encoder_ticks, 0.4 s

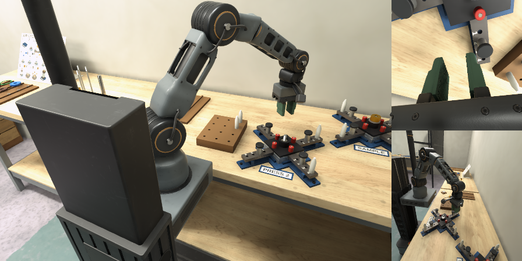R joints 34 29 94 0 58 105, 460 -275 997, 0 0 -100, -65 76 0, 27. Torso joints 515. Base. Camera -430 -374 1465, 74 40 -54, 45 -89 -5
2439,2376,3115,2045,2702,3243,27,515,0,0,2048

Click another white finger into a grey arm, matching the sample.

2310,2262,3311,2048,2623,3371,27,515,0,0,2048
